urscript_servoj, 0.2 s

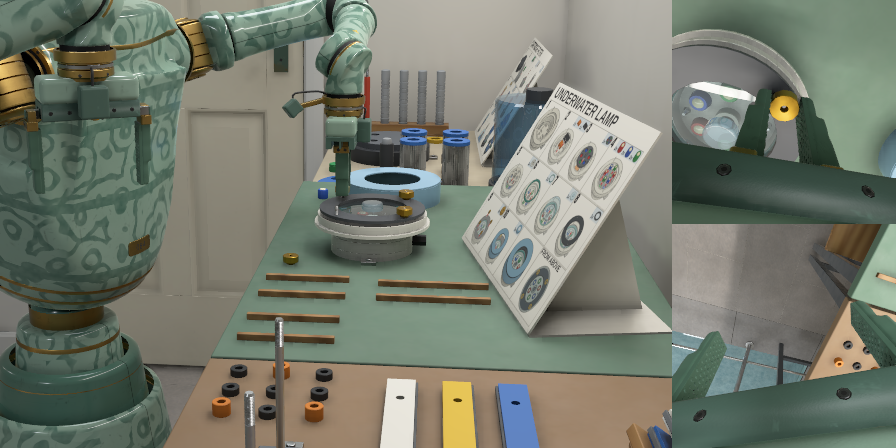R joints 125 83 -84 127 -127 144 -147, 359 -371 1037, -1 0 -100, 67 75 -1, 110. L joints 122 44 -110 120 125 -92 118, 445 179 911, 0 -1 -100, -31 95 -1, 23. Torso joints 232. Base. Camera 1089 -1316 1319, -39 88 -28, 91 40 0
servoj([2.1800, 1.4527, -1.4696, 2.2168, -2.2127, 2.5061, -2.5728]) # right
rq_move(0) # right
servoj([2.1213, 0.7750, -1.9252, 2.1010, 2.1886, -1.6055, 2.0591]) # left
rq_move(201) # left
set_torso([0.232])
set_base([0.000, 0.000, 0.0000])

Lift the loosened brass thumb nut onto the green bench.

servoj([2.1799, 1.4543, -1.4694, 2.2175, -2.2124, 2.5058, -2.5733]) # right
servoj([2.2074, 0.7486, -2.0207, 2.0998, 2.2054, -1.5233, 2.5620]) # left
rq_move(228) # left
set_base([0.000, 0.000, -0.0001])
